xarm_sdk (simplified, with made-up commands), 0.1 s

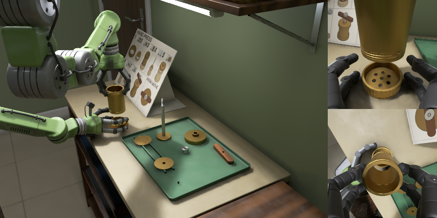R 487 39 157, 0 0 -100, 73 -68 0, 54, tips 19 -35 146, 18 36 146, -18 35 146, -18 -35 146. L 484 39 32, 96 -18 -20, -18 -98 1, 85, tips 18 51 147, 18 -51 147, -18 -51 147, -18 50 147. Base. Camera -255 -856 683, 66 58 -47, 65 -76 -3
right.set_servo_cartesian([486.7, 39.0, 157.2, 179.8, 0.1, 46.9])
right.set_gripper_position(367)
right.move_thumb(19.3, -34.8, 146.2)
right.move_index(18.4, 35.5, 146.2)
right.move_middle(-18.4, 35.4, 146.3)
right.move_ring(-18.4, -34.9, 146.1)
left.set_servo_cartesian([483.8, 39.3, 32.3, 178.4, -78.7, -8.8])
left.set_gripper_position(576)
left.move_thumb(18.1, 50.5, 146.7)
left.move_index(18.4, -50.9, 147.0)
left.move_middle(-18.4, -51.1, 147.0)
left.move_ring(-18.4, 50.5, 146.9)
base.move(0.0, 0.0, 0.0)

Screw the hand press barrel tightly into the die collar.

right.set_servo_cartesian([487.0, 39.6, 155.8, 179.8, 0.0, 46.9])
right.set_gripper_position(265)
right.move_thumb(18.7, -11.4, 139.2)
right.move_index(18.4, 0.2, 133.9)
right.move_middle(-18.4, 0.1, 134.7)
right.move_ring(-18.4, 0.1, 134.5)
left.set_servo_cartesian([483.7, 39.2, 32.4, 178.6, -78.7, -9.0])
left.set_gripper_position(579)
left.move_thumb(18.1, 51.5, 146.4)
left.move_index(18.4, -51.3, 146.9)
left.move_middle(-18.4, -51.4, 147.0)
left.move_ring(-18.4, 50.8, 146.9)
base.move(0.1, -0.1, 0.0)
